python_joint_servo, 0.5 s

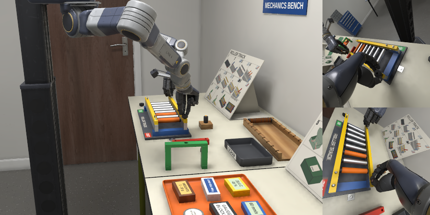R joints 53 89 -124 99 102 -21 -26, 449 -148 95, 0 1 -100, 52 86 0, 3, tips 27 46 119, 24 63 125, 6 65 125, -10 41 62, -21 40 56. L joints 44 77 -105 67 121 -79 -107, 452 196 91, 0 -1 -100, 55 83 -1, 21, tips 15 -26 125, 24 -63 125, 5 -62 125, -10 -43 56, -22 -41 51. Torso joints 657. Base. Camera 170 -1487 511, 14 95 -28, 99 -15 -2
right.servo_j([0.919, 1.556, -2.159, 1.724, 1.778, -0.367, -0.448])
right.gripper.move(0.003)
right.move_thumb(0.027, 0.046, 0.119)
right.move_index(0.024, 0.063, 0.125)
right.move_middle(0.006, 0.065, 0.125)
right.move_ring(-0.010, 0.041, 0.062)
right.move_little(-0.021, 0.040, 0.056)
left.servo_j([0.763, 1.342, -1.836, 1.175, 2.112, -1.380, -1.869])
left.gripper.move(0.021)
left.move_thumb(0.015, -0.026, 0.125)
left.move_index(0.024, -0.063, 0.125)
left.move_middle(0.005, -0.062, 0.125)
left.move_ring(-0.010, -0.043, 0.056)
left.move_little(-0.022, -0.041, 0.051)
torso.move(0.657)
base.move(0.000, 0.000, 0.000)

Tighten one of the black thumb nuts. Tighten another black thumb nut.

right.servo_j([0.925, 1.553, -2.159, 1.714, 1.780, -0.378, -0.464])
right.gripper.move(0.032)
right.move_thumb(0.014, 0.023, 0.124)
right.move_index(0.023, 0.069, 0.125)
right.move_middle(0.006, 0.069, 0.125)
right.move_ring(-0.010, 0.041, 0.066)
right.move_little(-0.022, 0.040, 0.059)
left.servo_j([0.759, 1.343, -1.838, 1.172, 2.111, -1.381, -1.869])
left.gripper.move(0.031)
left.move_thumb(0.015, -0.023, 0.124)
left.move_index(0.024, -0.069, 0.125)
left.move_middle(0.006, -0.069, 0.125)
left.move_ring(-0.010, -0.041, 0.064)
left.move_little(-0.021, -0.039, 0.056)
base.move(0.000, 0.000, -0.001)
